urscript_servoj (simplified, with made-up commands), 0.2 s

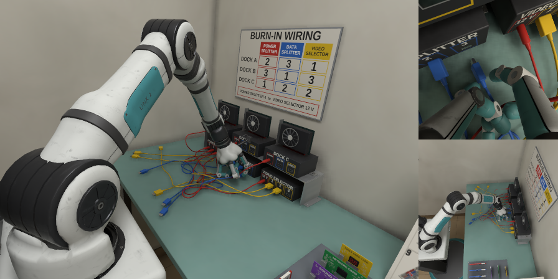R joints -33 49 86 -43 40 -129, 672 269 825, 41 -26 -87, -90 -29 -34, 39, tips 0 28 100, 16 -5 147, 16 22 108, -16 22 108, -20 -6 147. Torso joints 633. Base. Camera 51 -343 1305, 56 75 -36, 81 -58 6
servoj([-0.5781, 0.8509, 1.5017, -0.7487, 0.7015, -2.2462])
rq_move(192)
set_thumb([0.000, 0.028, 0.100])
set_index([0.016, -0.005, 0.147])
set_middle([0.016, 0.022, 0.108])
set_ring([-0.016, 0.022, 0.108])
set_little([-0.020, -0.006, 0.147])
set_torso([0.633])
set_base([0.000, 0.000, 0.0000])

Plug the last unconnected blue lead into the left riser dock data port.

servoj([-0.6087, 0.8971, 1.4369, -0.7829, 0.8194, -2.3014])
rq_move(193)
set_base([0.000, 0.000, 0.0001])
